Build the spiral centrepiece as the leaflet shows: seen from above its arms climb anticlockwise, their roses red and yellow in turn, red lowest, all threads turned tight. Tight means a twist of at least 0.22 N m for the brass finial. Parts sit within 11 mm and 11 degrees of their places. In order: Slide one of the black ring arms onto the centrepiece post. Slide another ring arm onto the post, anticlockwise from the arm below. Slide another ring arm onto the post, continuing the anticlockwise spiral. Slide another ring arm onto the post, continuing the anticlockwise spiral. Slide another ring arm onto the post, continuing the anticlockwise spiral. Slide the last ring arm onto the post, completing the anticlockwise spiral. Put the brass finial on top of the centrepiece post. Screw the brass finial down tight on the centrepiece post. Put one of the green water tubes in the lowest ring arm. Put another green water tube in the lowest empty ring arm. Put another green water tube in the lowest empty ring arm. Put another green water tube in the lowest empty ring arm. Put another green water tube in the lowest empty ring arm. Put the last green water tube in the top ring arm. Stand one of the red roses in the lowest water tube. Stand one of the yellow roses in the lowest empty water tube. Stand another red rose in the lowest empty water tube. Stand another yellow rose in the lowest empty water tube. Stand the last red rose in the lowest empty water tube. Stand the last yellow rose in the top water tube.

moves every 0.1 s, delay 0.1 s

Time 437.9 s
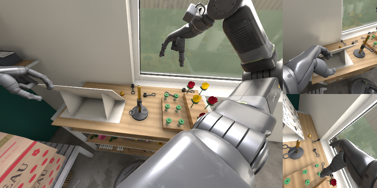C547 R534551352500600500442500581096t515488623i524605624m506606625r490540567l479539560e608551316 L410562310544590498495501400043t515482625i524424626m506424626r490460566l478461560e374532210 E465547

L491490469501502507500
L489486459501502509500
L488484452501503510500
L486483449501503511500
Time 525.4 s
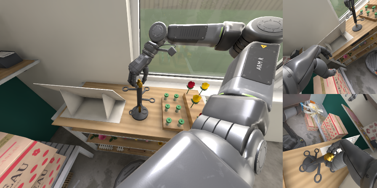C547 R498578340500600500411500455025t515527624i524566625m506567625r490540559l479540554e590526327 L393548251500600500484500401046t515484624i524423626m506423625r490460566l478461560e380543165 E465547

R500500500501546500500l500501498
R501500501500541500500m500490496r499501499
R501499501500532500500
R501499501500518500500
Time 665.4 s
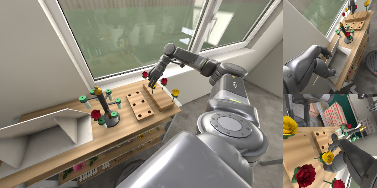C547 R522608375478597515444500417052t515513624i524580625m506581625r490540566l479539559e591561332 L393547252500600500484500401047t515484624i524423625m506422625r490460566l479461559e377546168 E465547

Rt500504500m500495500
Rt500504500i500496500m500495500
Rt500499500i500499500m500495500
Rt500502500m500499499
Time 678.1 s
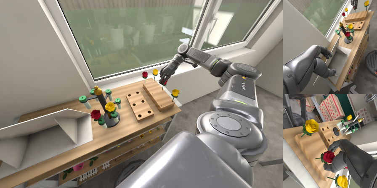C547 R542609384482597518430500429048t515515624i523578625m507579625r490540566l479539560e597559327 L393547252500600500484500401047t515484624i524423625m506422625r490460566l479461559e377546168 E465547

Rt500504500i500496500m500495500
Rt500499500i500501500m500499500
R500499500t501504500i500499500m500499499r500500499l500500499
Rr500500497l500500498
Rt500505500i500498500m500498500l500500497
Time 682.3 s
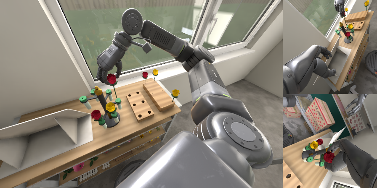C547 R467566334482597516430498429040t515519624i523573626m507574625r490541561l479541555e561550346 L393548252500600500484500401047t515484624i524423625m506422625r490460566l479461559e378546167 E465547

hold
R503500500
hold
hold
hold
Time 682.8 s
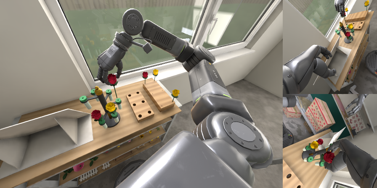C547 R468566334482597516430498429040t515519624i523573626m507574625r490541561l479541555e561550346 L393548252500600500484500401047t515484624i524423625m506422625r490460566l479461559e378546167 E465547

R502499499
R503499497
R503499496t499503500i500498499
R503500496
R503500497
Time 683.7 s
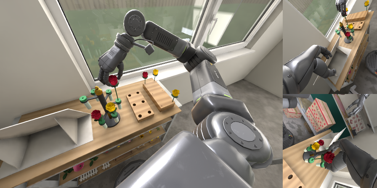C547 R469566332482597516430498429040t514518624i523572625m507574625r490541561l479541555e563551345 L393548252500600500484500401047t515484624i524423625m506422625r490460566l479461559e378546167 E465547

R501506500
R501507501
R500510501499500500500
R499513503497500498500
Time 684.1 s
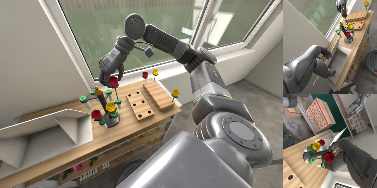C547 R469569332482597516430498429039t514519624i523572625m507574625r490541561l479541555e563552345 L393548252500600500484500401047t515484624i524423625m506422625r490460566l479461559e378546167 E465547

R497514505496500497500
R497514505496500497500t501504500i500499500
R498518504
R500523503498500498500
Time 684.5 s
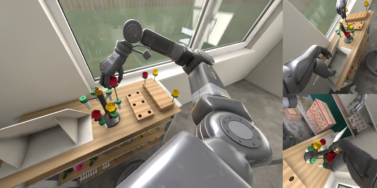C547 R468573334484598512430497429040t515518624i523572625m507573625r490541560l479541554e562554346 L393548252500600500484500401047t515484624i524423625m506422625r490460566l479461559e378546168 E465547

R500523502t499505499
R501522500
R501520499
R501516500e503503499
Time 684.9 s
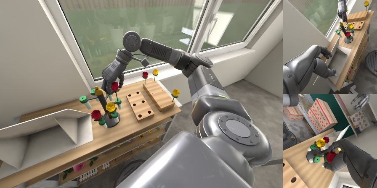C547 R468582334486598510430497429039t515519624i523572625m507573625r490541560l479541555e563558345 L393548252500600500484500401047t515484624i524423625m506422625r490460566l479461559e378546167 E465547

R501510500
R501504500
hold
hold
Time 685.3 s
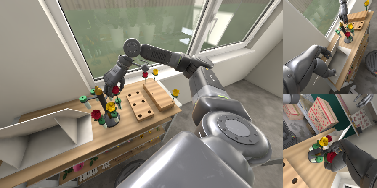C547 R468587334486598510430497429039t515519624i523572625m507573625r490541561l479541555e564559345 L393548252500600500484500401047t515484624i524423625m506422625r490460566l479461559e378546168 E465547

hold
R500496500
R500491501
R500486502
R500484503
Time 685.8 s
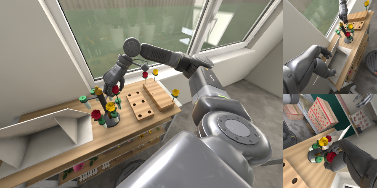C547 R468586334485598510430497429039t515519624i523572625m507573625r490541561l479541555e564559345 L393548252500600500484500401047t515484624i524423625m506422625r490460566l479461559e378546168 E465547

R499480504
R498477505
R498475505
R498476506
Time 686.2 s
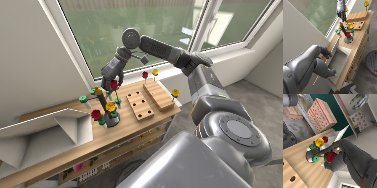C547 R467578336485598510430497429039t515519624i523572625m507573625r490541561l479541555e561556346 L393548252500600500484500401047t515484624i524423625m506422625r490460566l479461559e378546168 E465547

R499480505
R499485503
R500492502
R501496501
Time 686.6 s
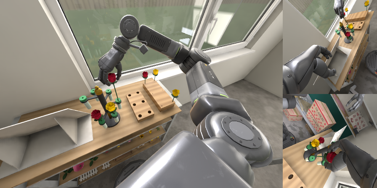C547 R466570338486598510430497429039t515519624i523572625m507573625r490541561l479541555e559553346 L393548252500600500484500401047t515484624i524423625m506422625r490460566l479461559e378546168 E465547

hold
hold
hold
R501500499501498500500
R501500498502496501500
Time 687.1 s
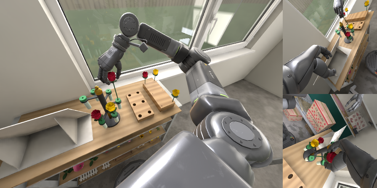C547 R466569338485598510430497429039t515519624i523572625m507573625r490541561l479541555e558552346 L393548252500600500484500401047t515484624i524423625m506422625r490460566l479461559e378546168 E465547

R502500497504493503500
R503500497505490504500
R504500496506487504500e502500500
R505500495507486505500e503499499
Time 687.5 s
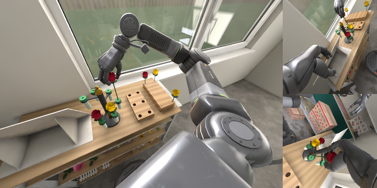C547 R467570337481597513437498423039t515519624i523572625m507573625r490541561l479541555e558553346 L393548252500600500484500401047t515484624i524423625m506422625r490460566l479461559e378546168 E465547

R505500495507485505500
R504499495507485505500
R504502495506486505500
R503500496506488504500
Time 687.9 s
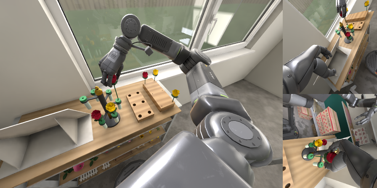C547 R468570335471594518454503411039t515519624i523572625m507573625r490541561l479541555e559554346 L393548252500600500484500401047t515484624i524423625m506422625r490460566l479461559e378546167 E465547

R503500498504492503500
R502500498503495502500
hold
hold
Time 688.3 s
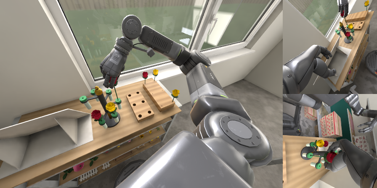C547 R468570334465591520465507406039t515519624i523572625m507573625r490541561l479541555e560555346 L393548252500600500484500401047t515484624i524423625m506422625r490460566l479461559e378546167 E465547

hold
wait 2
R501501499
R501502499
R501504500
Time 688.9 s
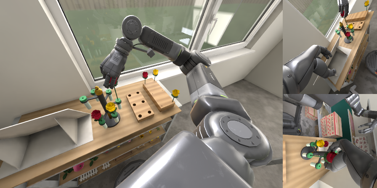C547 R468571334464591520466507406039t515519624i523572625m507573625r490541561l479541555e560555346 L393548252500600500484500401047t515484624i524423625m506422625r490460566l479461559e378546167 E465547

R501505500
R501508500
R501510500
R501515501
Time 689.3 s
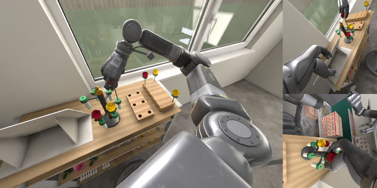C547 R468574334464591520466507406039t515519624i523572625m507573625r490541561l479541555e560556346 L393548252500600500484500401047t515484624i524423625m506422625r490460566l479461559e378546167 E465547

R501519501499499500500
R501522501
R501524500
R501524500e506507498
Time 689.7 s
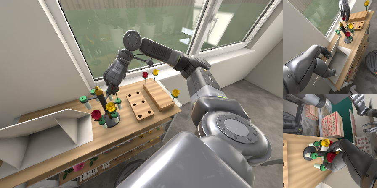C547 R468582334464591519467507406039t515519624i523572625m507573625r490541561l479541555e562560345 L393548252500600500484500401047t515484624i524423625m506422625r490460566l479461559e378546167 E465547

R501523500
R501518500
R501512499
R501505500
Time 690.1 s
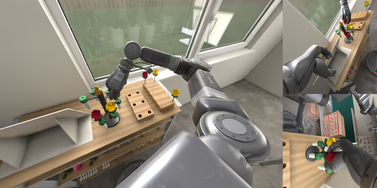C547 R468590334464591519467507406039t515519624i523572625m507573625r490541561l479541555e564563345 L393548252500600500484500401047t515484624i524423625m506422625r490460566l479461559e378546168 E465547

R501502500
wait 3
Rt500502500m500499500
Rt501500500i500499500m500499500
Rt500499500i500501500m500501500
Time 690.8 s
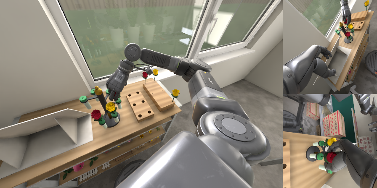C547 R468592334464591519467507406039t515519624i523572625m507573625r490541561l479541555e564564344 L393548252500600500484500401047t515484624i524423625m506422625r490460566l479461559e378546168 E465547

Rt500498500i500502500m500502500
Rt500498500i500503500m500503500
Rt500497500i500503500m500503500
Rt500494500i500508500m500507500r500500502l500500502
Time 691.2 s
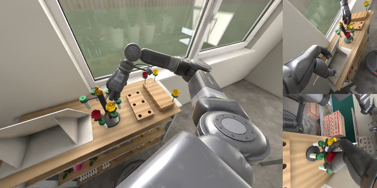C547 R468592334464591519467507406044t515516624i524575625m507576625r490541561l479541555e564564344 L393548252500600500484500401047t515484624i524423625m506422625r490460566l479461559e378546168 E465547

Rt500495500r500499503l500499503
Rr500499503l501498503
Rr500500503l501499503
Rr500500503l500500502
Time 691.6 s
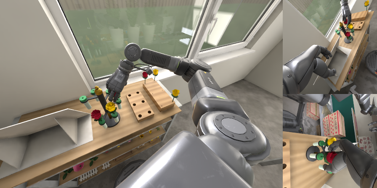C547 R468591334464591519467507406055t515511624i524582625m507582625r490540564l479539558e564564345 L393548252500600500484500401047t515484624i524423625m506422625r490460566l479461559e378546168 E465547

Rr500500504
R501496500
R501489500
R500480500
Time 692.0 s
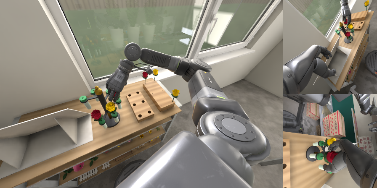C547 R468591334464591519467507406056t515511624i524582625m507582625r490540568l478539559e564564345 L393548252500600500484500401047t515484624i524423625m506422625r490460566l479461559e378546168 E465547

R500472500r500500499
R504470501500501500500
R511471502499503499500
R524477506497506498500r500500499
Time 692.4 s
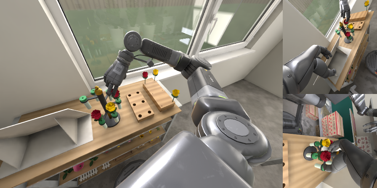C547 R469580334465591519466507406056t515511624i524582625m507582625r490540567l478539559e563560345 L393548252500600500484500401047t515484624i524423625m506422625r490460566l479461559e378546168 E465547

R538485510496510497500e534491490
R550493512495513496500t500497500i500503500m500503500e545494484
R555499512494514495500e549494479
R556502513493514495500i500503500
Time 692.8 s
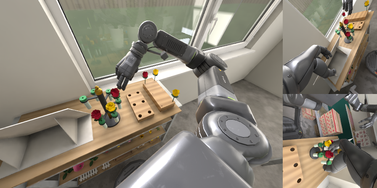C547 R485575338472594519452503412058t515510624i524583625m507583625r490540566l478539559e575556342 L393548252500600500484500401047t515484624i524423625m506422625r490460566l479461559e378546168 E465547

R555505514493514495500
R554507514494514494500
R554507514494514494500
R554508514494514495500
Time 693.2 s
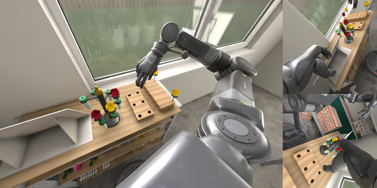C547 R508577344482597515436500423062t515508624i524585625m507585625r490540566l478539559e593555331 L393548252500600500484500401047t515484624i524423625m506422625r490460566l479461559e378546167 E465547

R554510515494514495500
R554512514494514494500
R553513514494514494500
R552514514494514495500
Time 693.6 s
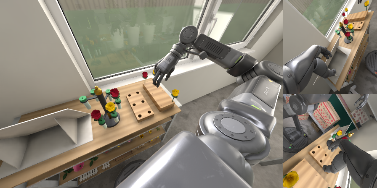C547 R530582350491599509422498438062t515508624i524585625m507585625r490540566l478539559e607553318 L393548252500600500484500401047t515484624i524423625m506422625r490460566l479461559e378546168 E465547

R551517514494513495500
R546522512495512495500
R536525510496510496500
R523525507497507497500
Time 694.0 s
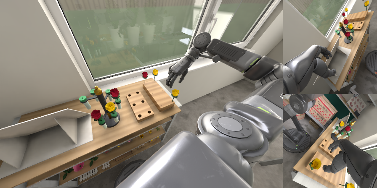C547 R551590354498600502412499453062t515508624i524585625m507585625r490540566l478539559e614549307 L393548252500600500484500401047t515484624i524423625m506422625r490460566l479461559e377546168 E465547

R511521504
R502514502
hold
R498501500
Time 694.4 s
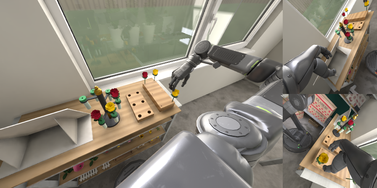C547 R556598356500600500410500457062t515508624i524585625m507585625r490540566l478539559e615548305 L393548252500600500484500401047t515484624i524423625m506422625r490460566l479461559e377546168 E465547

hold
hold
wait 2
R498499501
R497499501
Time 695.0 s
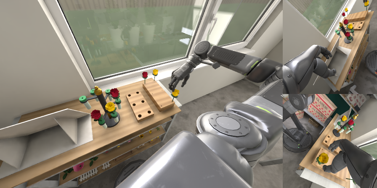C547 R555598356500600500410500457062t515508624i524585625m507585625r490540566l478539559e615548305 L393548252500600500484500401047t515484624i524423625m506422625r490460566l479461559e377546168 E465547

hold
hold
R499500500
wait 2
R500505499
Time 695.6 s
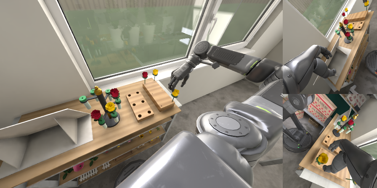C547 R555598356500600500410500457062t515508624i524585625m507585625r490540566l478539559e615548305 L393548252500600500484500401047t515484624i524423625m506422625r490460566l479461559e377546168 E465547

R500511499e501503499
R500518499
R499521500t500504500i500497500m500497500
R499520499t500506500i500494500m500495500
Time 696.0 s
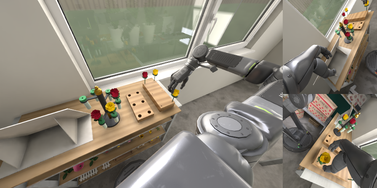C547 R555603355500600500410500457062t515508624i524585625m507585625r490540566l478539559e615549305 L393548252500600500484500401047t515484624i524423625m506422625r490460566l479461559e377546168 E465547

R499515500
R499508500t500505500i500495500m500495500
Rt500504500i500495500m500495500
Rt500504500i500495500m500495500
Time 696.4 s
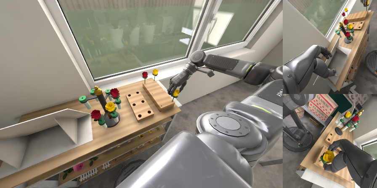C547 R555609355500600500410500457049t515515624i524579625m507579625r490540566l478539559e615549305 L393548252500600500484500401047t515484624i524423625m506422625r490460566l479461559e377546168 E465547

Rt500504500i500495500m500495500
Rt500499500i500495500m500495500
Rt500502500i500499500m500499500
Rt500505500r500501498l501500498
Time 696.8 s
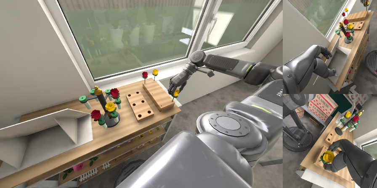C547 R555609355500600500410500457044t515515625i524574625m507574625r490540566l478539559e615549305 L393548252500600500484500401047t515484624i524423625m506422625r490460566l479461559e377546168 E465547

Rt500507500i500499500m500499500r500500497
Rt500506499r500500497l501500497
Ri500497500m499496499r500500497
Rl500501498
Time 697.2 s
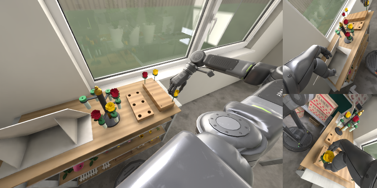C547 R555609355500600500410500457043t515517625i524575626m507575626r490540563l479540557e615549305 L393548252500600500484500401047t515484624i524423625m506422625r490460566l479461559e377546168 E465547

Rr500501498
hold
hold
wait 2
R499493501
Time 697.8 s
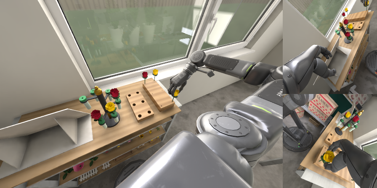C547 R555609355500600500410500457041t515517624i524574626m506574625r490541561l479541555e615549305 L393548252500600500484500401047t515484624i524423625m506422625r490460566l479461559e377546168 E465547

R499485501
R499476500
R499471500
R499469500
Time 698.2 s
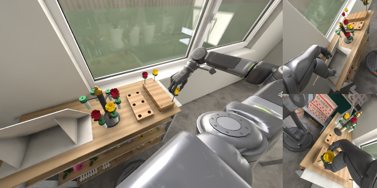C547 R555604355500600500410500457041t515517624i524574626m506574625r490541561l479541555e615549305 L393548252500600500484500401047t515484624i524423625m506422625r490460566l479461559e377546168 E465547

R496470501
R484473503
R470476505
R457478507
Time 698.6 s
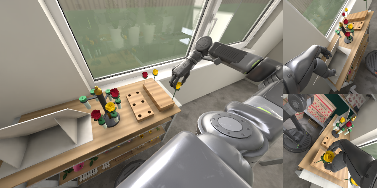C547 R553592356500600500410500457041t515518624i524573626m506574625r490541561l479541555e614549306 L393548252500600500484500401047t515484624i524423625m506422625r490460566l479461559e377546168 E465547

R450479508
R447480509
R446481508
R446481507
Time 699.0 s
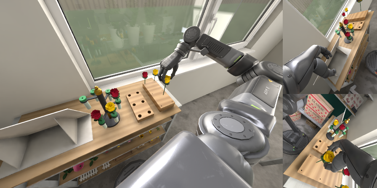C547 R534583358500600500410500457041t515518624i524573626m506574625r490541561l479541555e605553319 L393548252500600500484500401047t515484624i524423625m506422625r490460566l479461559e378546168 E465547

R446481505500500501500e464502533
R447481502e463498529
R446480499e459498528
R447481496e459497525
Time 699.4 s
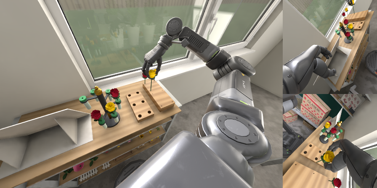C547 R512575360500600499410500457041t515518624i524573626m506574625r490541561l479541555e590555333 L393548252500600500484500401047t515484624i524423625m506422625r490460566l479461559e378546167 E465547

R447481494
R448481492
R448481489
R449481486500500501500
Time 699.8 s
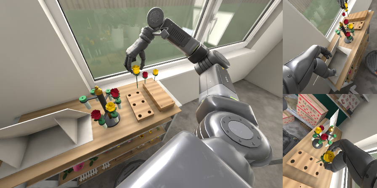C547 R491568358500600499410500457041t515518624i524573626m506574625r490541561l479541555e573553342 L393548252500600500484500401047t515484624i524423625m506422625r490460566l479461559e378546167 E465547

R449482484
R450483483
R450484483e456487505
R455488484e461487502 Le499502501
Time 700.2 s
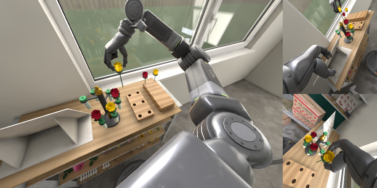C547 R469560352500600499410499457041t515518624i524573626m506574625r490541561l479541555e554549347 L393548252500600500484500401047t515484624i524423625m506422625r490460566l479461559e378546167 E465547

R462492486500500501500e468490500
R476501491
R489504496
R499505499
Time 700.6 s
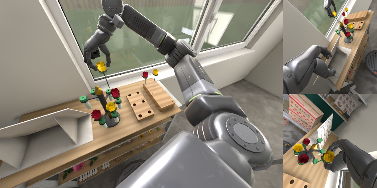C547 R453557347500600499410499456041t515518624i524573626m506574625r490541561l479541555e541545347 L393548252500600500484500401047t515484624i524423625m506422625r490460566l479461559e378546168 E465547

hold
R502499500
hold
hold
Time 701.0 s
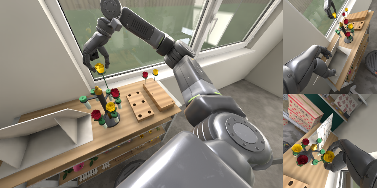C547 R452559346499600499410499457041t515518624i524573626m506574625r490541561l479541555e540546347 L393548252500600500484500401047t515484624i524423625m506422625r490460566l479461559e378546168 E465547

hold
hold
R504499499
hold
